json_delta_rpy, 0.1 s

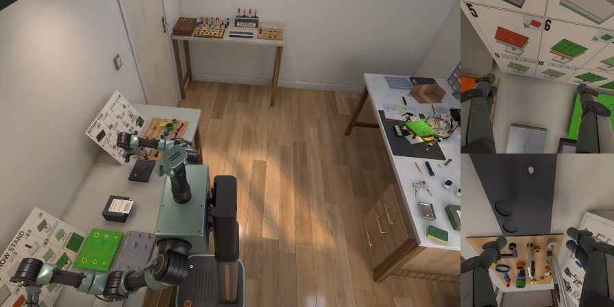R 450 -535 86, -1 -29 -96, 99 -11 3, 97, tips 0 -59 146, 12 55 147, -12 56 147. L 655 237 148, 29 0 -96, 0 -100 0, 126, tips 0 75 145, 12 -74 147, -12 -74 147. Base. Camera -131 567 1384, 1 -66 -75, -100 -1 0

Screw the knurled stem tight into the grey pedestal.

{"right": {"position": {"x": 6.5, "y": -3.5, "z": -2.0}, "grip": 0.65, "thumb": {"thumb_x": 0.0, "thumb_y": 2.5, "thumb_z": 0.0}, "index": {"index_x": 0.0, "index_y": -3.2, "index_z": -0.1}, "middle": {"middle_x": 0.0, "middle_y": -3.3, "middle_z": 0.0}}}
